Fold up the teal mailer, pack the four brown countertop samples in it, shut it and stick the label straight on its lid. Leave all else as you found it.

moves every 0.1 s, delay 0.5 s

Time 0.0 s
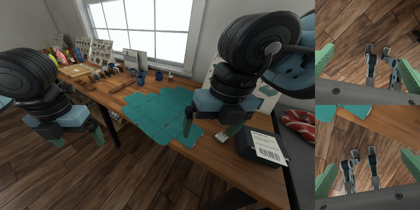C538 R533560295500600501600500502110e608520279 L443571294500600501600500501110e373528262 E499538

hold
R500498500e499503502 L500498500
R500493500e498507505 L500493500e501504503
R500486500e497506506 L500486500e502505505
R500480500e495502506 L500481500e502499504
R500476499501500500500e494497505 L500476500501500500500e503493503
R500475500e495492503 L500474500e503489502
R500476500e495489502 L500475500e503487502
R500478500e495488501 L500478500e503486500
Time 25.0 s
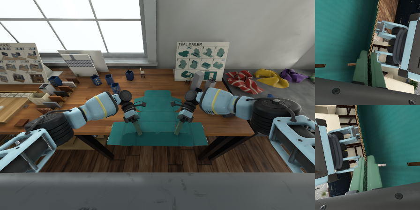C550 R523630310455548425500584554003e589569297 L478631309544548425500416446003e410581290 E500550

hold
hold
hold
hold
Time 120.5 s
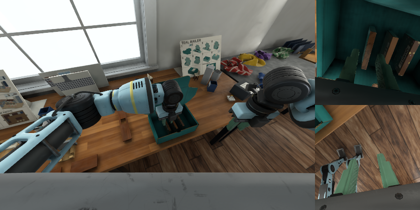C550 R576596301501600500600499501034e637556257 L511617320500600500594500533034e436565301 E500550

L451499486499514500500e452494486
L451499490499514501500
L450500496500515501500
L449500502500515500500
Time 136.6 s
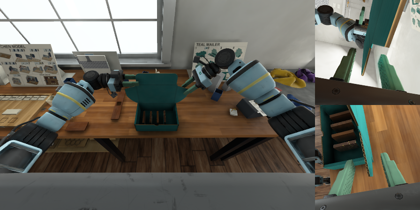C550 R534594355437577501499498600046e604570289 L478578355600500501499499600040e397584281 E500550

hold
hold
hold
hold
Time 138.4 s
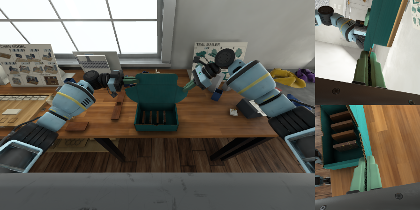C550 R534594355437578501499498600002e604570289 L478578354600500500500489599002e397585281 E500550

L500509495544500500500e504511493
L500510496544500501500e505509495
L500511498543500501500e507510495
L500511499541499500500e508510496
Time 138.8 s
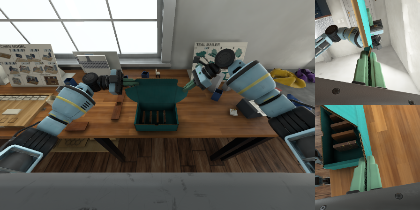C550 R533594355437578501499498600002e604570289 L478579351600500500500439579002e398590277 E500550

L501510500539499500500
L501509501534499501500
L501508502528499501500
L500505502516499500500
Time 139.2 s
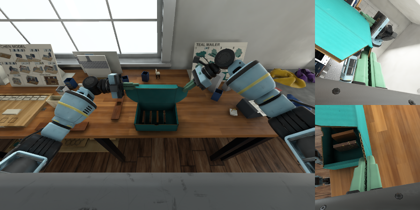C550 R533594355437578501499498600002e604570289 L477583348600500500500403525002e400595275 E500550

L500502501503499500500
L500499500487499501500
L500496499473499501500
L500493500464499500500
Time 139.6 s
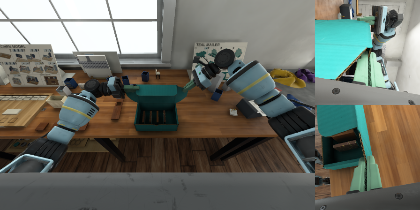C550 R533594355437577501499498600002e604570289 L477586349600500500500405470002e404598274 E500550

L500492500459499500500e489490503
L500492502458499500500e488488504
L500492503460499500500
L500494503468499500500
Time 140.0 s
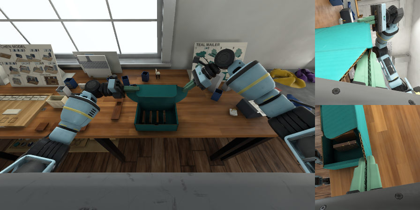C550 R533594355437577501500498600002e604570289 L477586349600500500500403474002e403598274 E500550

L500496503478499500514
L500498502488499500500
L500499500496500500500
hold
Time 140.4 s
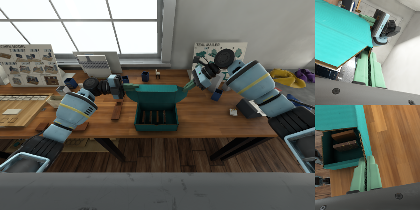C550 R533594355437578501500498600002e604570289 L478582349600500500500405533002e399593276 E500550

hold
hold
hold
L479501500506500500500
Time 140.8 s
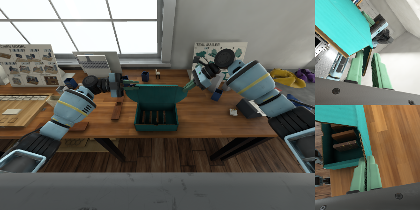C550 R533594355437578501499498600002e604570289 L477581350600500501499418558016e398592276 E500550

L458503499513500500500
L455505498524500500500
L464507498534500500500
L470508498538502501500e495500496
L474507498539504503530e496496501
L484504499537508507500e501489510
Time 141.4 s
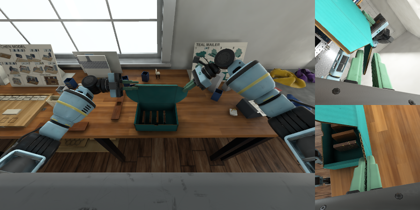C550 R533594355437578501499498600002e604570289 L471581350600500501500415552016e395592274 E500550

L494502501534512511500
L500500503533514515500
L502500503532514517500
L503500504531515517500
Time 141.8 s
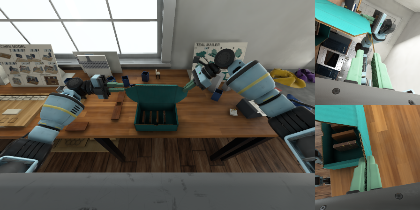C550 R533594355437578501499498600002e604570289 L454585348600502499502400496020e393591272 E500550

L502500504531515517500
L502499505532515517500
L501499506532515517500
L501499507532515517500e496484506
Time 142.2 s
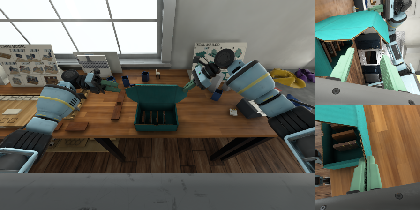C550 R533594355437577501499498600002e604570289 L453585349596523487514414451046e395583281 E500550

L502501508530514517500
L508508507526512514500
L516517506520510510500
L519523503511506506500
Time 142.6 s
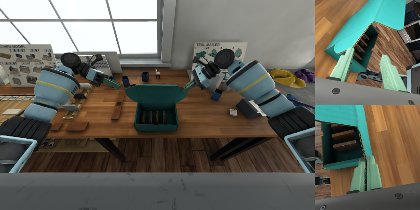C550 R533594355437578501499498600002e604570289 L454585352580558487515458410046e396575286 E500550

L517521501504501502460
L510512500501499500460
L503504500500500500460
L500500500500500500471
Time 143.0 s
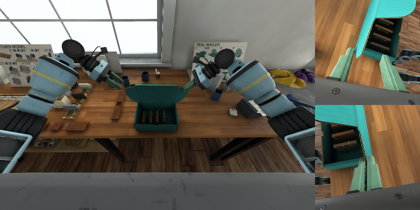C550 R533594355437578501499498600002e604570289 L456588355566575499503495400046e396573287 E500550

hold
hold
hold
hold
